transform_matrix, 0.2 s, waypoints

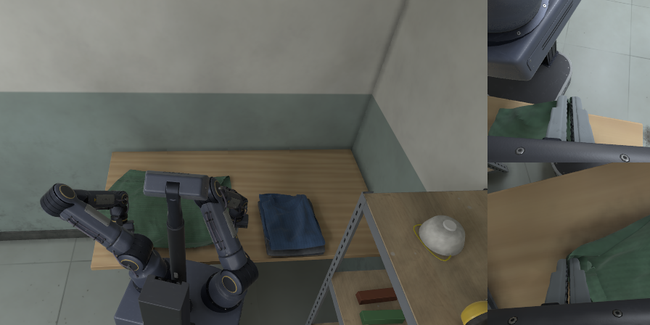R 387 -121 65, 0 0 -100, -17 99 0, 2. L 151 315 108, -55 -23 -80, -39 92 1, 4. Base. Camera -716 -264 1603, 71 9 -70, 20 -98 8
right matrix: -0.986 -0.168 0.002 0.387 -0.168 0.986 0.003 -0.121 -0.003 0.002 -1.000 0.065; gripper: 0.002
left matrix: -0.740 -0.389 -0.549 0.151 -0.317 0.921 -0.227 0.315 0.594 0.006 -0.805 0.108; gripper: 0.004
base: 0.000 0.000 0.000

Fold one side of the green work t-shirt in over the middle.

right matrix: -0.997 -0.081 0.001 0.389 -0.081 0.997 0.001 -0.120 -0.001 0.001 -1.000 0.070; gripper: 0.000
left matrix: -0.752 -0.373 -0.544 0.163 -0.305 0.928 -0.216 0.320 0.585 0.003 -0.811 0.131; gripper: 0.006
